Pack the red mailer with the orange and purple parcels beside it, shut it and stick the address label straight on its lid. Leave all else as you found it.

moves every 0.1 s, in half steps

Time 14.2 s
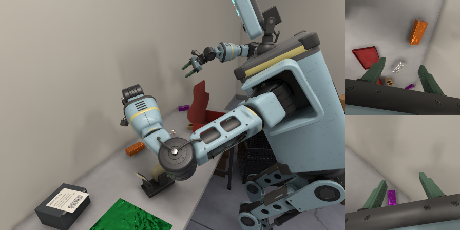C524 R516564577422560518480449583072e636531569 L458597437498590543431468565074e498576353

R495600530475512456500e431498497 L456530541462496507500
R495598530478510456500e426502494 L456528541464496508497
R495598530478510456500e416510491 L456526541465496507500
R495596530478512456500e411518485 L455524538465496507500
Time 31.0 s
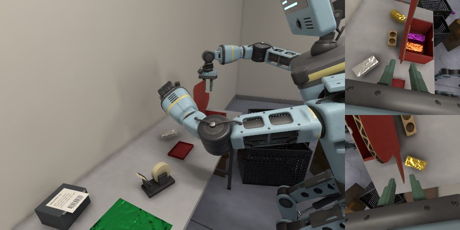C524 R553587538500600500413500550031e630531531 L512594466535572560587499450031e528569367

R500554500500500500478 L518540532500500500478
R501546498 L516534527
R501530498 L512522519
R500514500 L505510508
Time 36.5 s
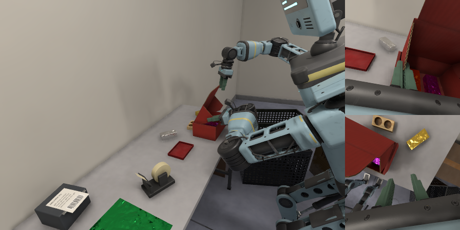C524 R573582530484599503483495598037e659526539 L542609475418534546548498588002e550599383

R479486508502448489500e465492492
R478486510504448490504
R478486510504448490500
R480488509501450491500
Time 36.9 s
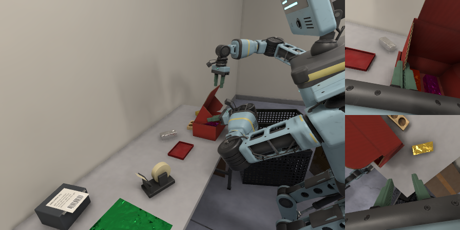C524 R568578532492600500445496584041e650525538 L542609475418534546548499588002e550599383

R480488509501450491500
R475486510504448490517
R462486507504452490500e445492478
R450484502503458492523e436488470
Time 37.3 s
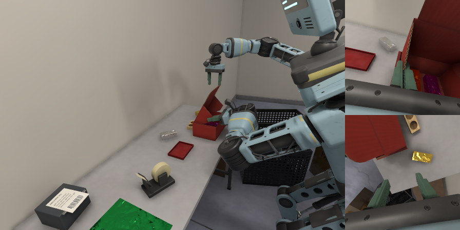C524 R561575533499600499419500558065e640524534 L542609475418534546548499588002e550599383

R444488496502476497500
R446492492500492500500
R466498493
hold
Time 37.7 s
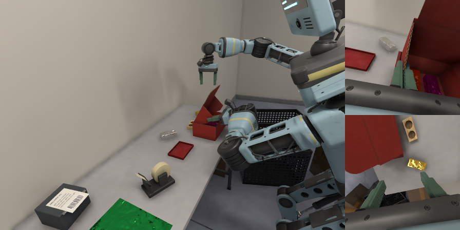C524 R552574532500600499414501552078e629524528 L542609475418534546548499587002e550599383

hold
hold
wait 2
R499500502
R498500503
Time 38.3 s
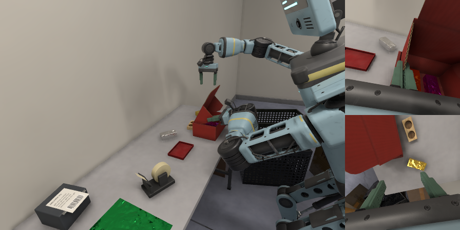C524 R552574532500600500415500552078e629524528 L542609475418534546548499588002e550599383

hold
hold
hold
R489500472
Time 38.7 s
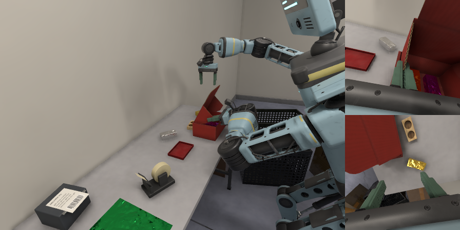C524 R552574532500600500415500552078e629524528 L542609475418534546548499588002e550599383

R476502440
R464502418e463490472
R456500407e455486463
R456500404e450492459
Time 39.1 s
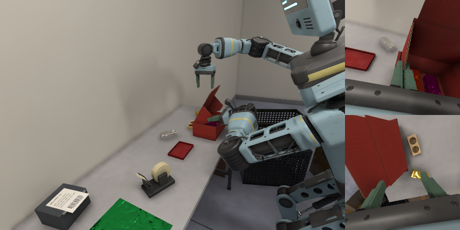C524 R543574513500600500415500552078e621522523 L542609475418534546548499587002e550599383

R463502411e459494463
R499508429
R536516449
R548532468
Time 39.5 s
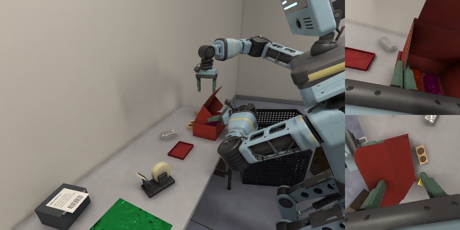C524 R545577499499600500415500552078e618521520 L542610475418534546549498587003e550599383

R542550474500498500497
R530566481e513518517 L496500500
R519574488498500499484e504522512
R503570499
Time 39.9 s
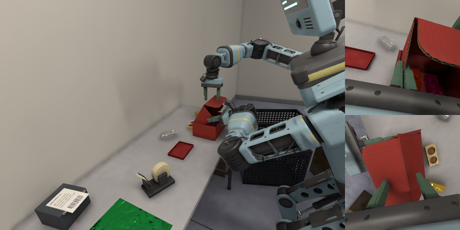C524 R551590495500600500414500552058e622524524 L542610475418535546549499587003e549599383

R486560510500500500500
R489540510
hold
hold
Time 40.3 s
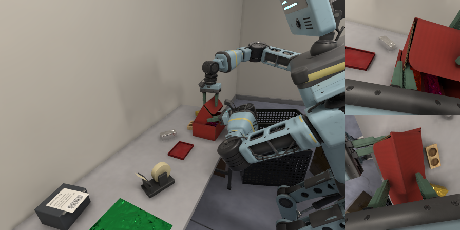C524 R549596496500600500414501552058e620529524 L542610475418535546549499587002e549599383

hold
L500500500499500502511
hold
hold
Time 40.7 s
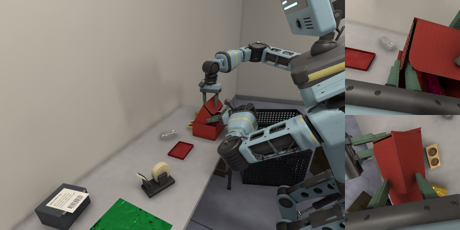C524 R549596496500600500414500552058e620529524 L541610475418535546549499587014e549599383

hold
L504498498
L521490489
L539484482500502500500
L539484482500504500500
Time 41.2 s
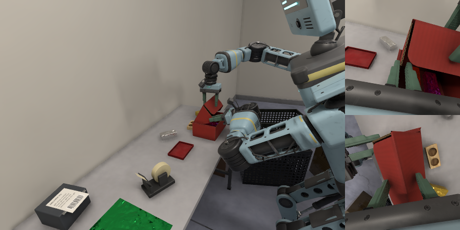C524 R549596496500600500414500552058e620529524 L546608473419535547549499587014e550600383

R499506502503500502488 L525486483500502500503
R502518501509500512500 L498488468e485496479
R507530497516500524500 L472486450500500500505e467490454
R517536492520500532500 L453484431497500501500e458486431
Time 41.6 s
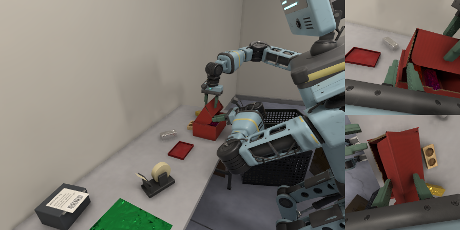C524 R550599496491599506415489552047e622528526 L546605466419535548550499586021e547599378

R521540489522500537500 L441482421492500505503e456482416
R521540489523500538500 L430486423485502509500e457472414
R521542489525500539500 L422490428478502512503e457462417
R518544490523498538500 L418492430473502514500e462456420
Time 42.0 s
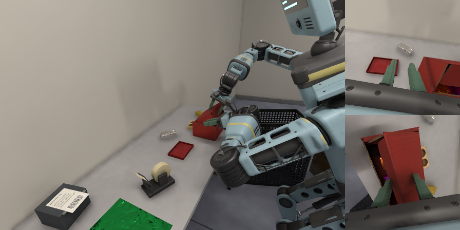C524 R554607493462590524424456547047e627528529 L532602449417534545551512585027e537593359

R515540491519498530508 L417492432470502514503e470454420
R515526491501500503500 L417492432469502516500e476452421
R515514491485500474510 L418492430471502517500e481450420
R517508492477500462500 L417492429472502515500e489450420
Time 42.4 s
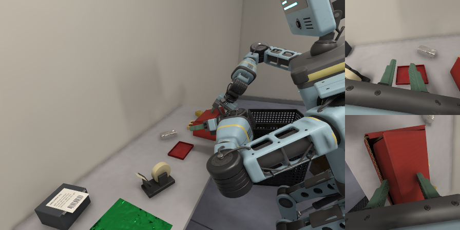C524 R557612491458587525425451545065e626530529 L513600433414534538550537578030e532582341

R518508490474500458504 L416492431470502514500e495454424
R515510491474500458500 L417490432470502514500e501456430
R514512490476500459500 L420490432472502515503e506458430
R510520492479500466500 L418492430472502515500e510462438
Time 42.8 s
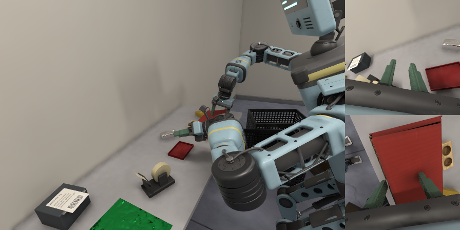C524 R560614490487599508416485551070e624530528 L495597418411532532545559566033e532572324

R508526495484500473500 L417492432472502515500e513464442
R504530498491498485500 L417490432472502515500e514466447
R503530499 L418490430471502517500e515470453
R503526499498500496500 L417490432471502517500
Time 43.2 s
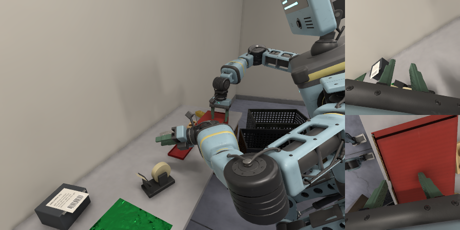C524 R561617489498600501414498552069e622534527 L477595402408527527538578550033e535565313

L416492434470502514500
L416492434470502514500
L416490434472502515500
L415490433472502515500
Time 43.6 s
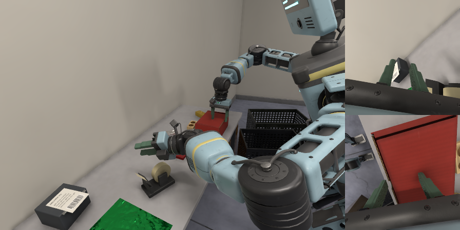C524 R561617489497600501415497552069e622534527 L459593387405522523528591530033e538561306

L415492433472502515500e507484485
L416492434472504515500e504484490
L417494437472502515500
L421514437474502512500
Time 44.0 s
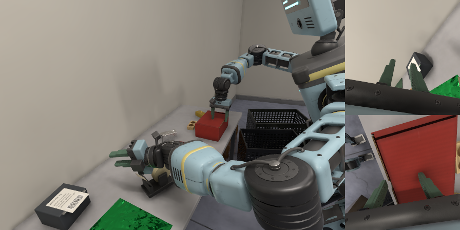C524 R561617489497600501415497552069e622534527 L440591372403515520517598508033e539559304

L428538441479502511500
L441564451489500507500
L456584465493500503500
L470580477e491536530
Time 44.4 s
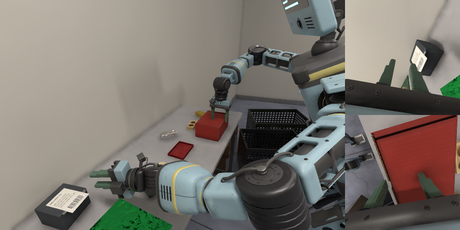C524 R561617489497600501415497552069e622534527 L428603361403512520512599496033e537565308

L480566483e494528525
L488536493
L496514500
hold
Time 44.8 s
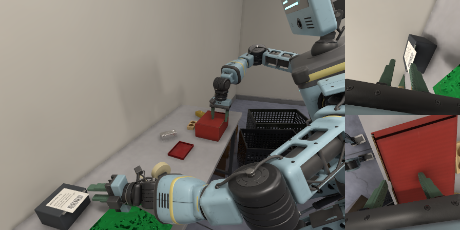C524 R561617489497600501415497552069e622534527 L425612358403512520512599496033e536570311

hold
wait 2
L496504502
L493504503
hold
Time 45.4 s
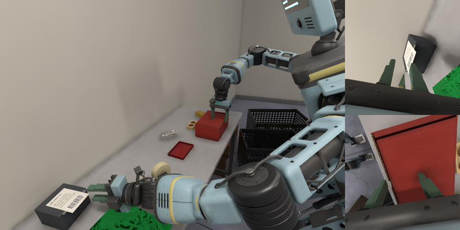C524 R561617489497600501415497552069e622534527 L425612358403512520512599496033e536570312

hold
hold
R503504499 L490520496
R502480501497498493479 L483538489
R488454509 L477540488
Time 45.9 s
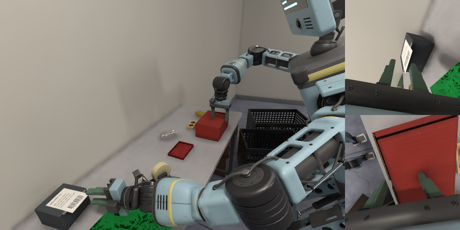C524 R561616489499600501414499551067e622533527 L423617357403513520512599496033e536572314

R473432521498500499460 L476530490502500501500
R463434529498500499465 L474520496
R458442533500498500462 L472512504
R463454526e490480486 L469504509
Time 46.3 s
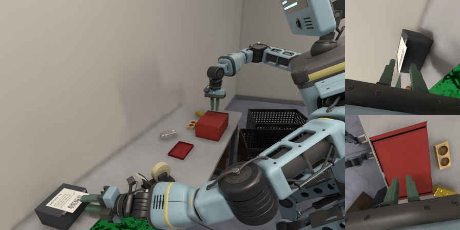C524 R554602495500600500414500551009e622529526 L417621356403512520512599497033e534578322

R471466520 L471502508500498500467
R485482509 L483500504
R495494504
hold
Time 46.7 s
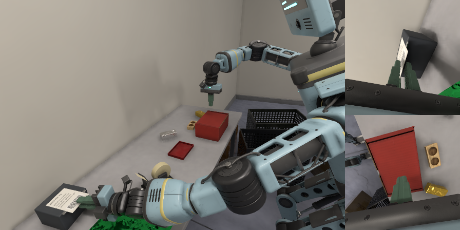C524 R550597497500600500414500551000e621527524 L413621357403512519512599497004e533579329

hold
hold
L502500501
L502470501
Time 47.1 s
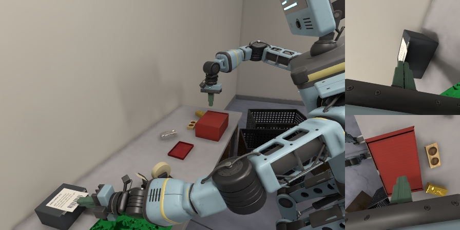C524 R550597497500600500414500551000e621527524 L413621357403512519511599497000e533579328

L502434501e498452458
L502402501500502500500e498434450
L507388504e499428448
L520396517
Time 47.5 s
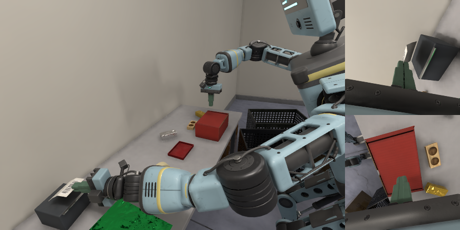C524 R550597497500600500414500551000e621527524 L414601358403512520511599497000e532566318

R500500500 L537412532500502500500
L559446553498504499500
L577476569498504499500
L585494579500504500500e506488487
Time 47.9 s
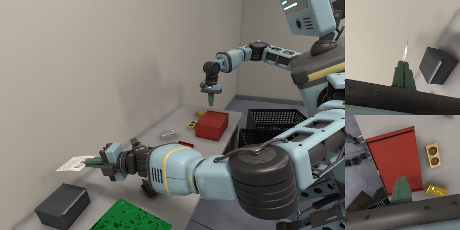C524 R550597497500600500414500551000e621527524 L426588369403512522512599496000e535557309

L589504581500504500500e503496495
L588506583500504500500e497500505
L588508583500504500500e494502510
L589506584500506500500e490508520
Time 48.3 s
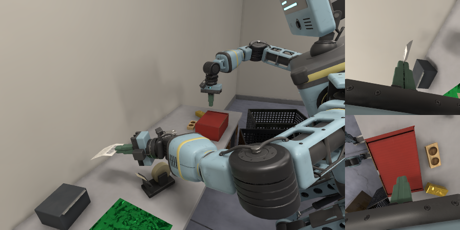C524 R550597497500600500414500551000e621528524 L446589387404512524512599496000e534556310

L589506581e488510528
L589508581500504500500e484512537
L588508583500506500500e481514545
L589506581e481516549
